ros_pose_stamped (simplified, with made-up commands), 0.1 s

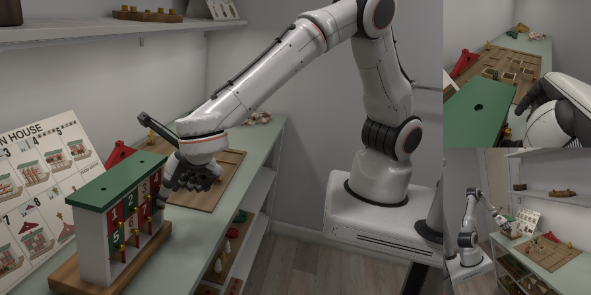R 559 290 1001, 44 -1 -90, -2 -100 0, 33, tips 21 29 177, 21 104 178, 9 62 105, -14 57 92, -30 56 83. Base. Camera 232 948 1427, 27 -88 -38, -94 -32 7
pose: {position: {x: 0.5595, y: 0.2904, z: 1.0006}, orientation: {x: 0.974, y: -0.007, z: 0.224, w: 0.004}}
gripper: {position: 0.0329}
thumb: {thumb_x: 0.0208, thumb_y: 0.0289, thumb_z: 0.1767}
index: {index_x: 0.0211, index_y: 0.1044, index_z: 0.1782}
middle: {middle_x: 0.0091, middle_y: 0.0619, middle_z: 0.1052}
ring: {ring_x: -0.0139, ring_y: 0.0572, ring_z: 0.0920}
little: {little_x: -0.0303, little_y: 0.0560, little_z: 0.0831}
base: {forward: 0.0000, left: 0.0000, turn_left: 0.000}

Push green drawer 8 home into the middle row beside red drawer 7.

pose: {position: {x: 0.5649, y: 0.2906, z: 1.0006}, orientation: {x: 0.974, y: -0.007, z: 0.226, w: 0.004}}
gripper: {position: 0.0323}
thumb: {thumb_x: 0.0201, thumb_y: 0.0291, thumb_z: 0.1767}
index: {index_x: 0.0210, index_y: 0.1045, index_z: 0.1782}
middle: {middle_x: 0.0090, middle_y: 0.0622, middle_z: 0.1056}
ring: {ring_x: -0.0140, ring_y: 0.0573, ring_z: 0.0932}
little: {little_x: -0.0304, little_y: 0.0560, little_z: 0.0846}
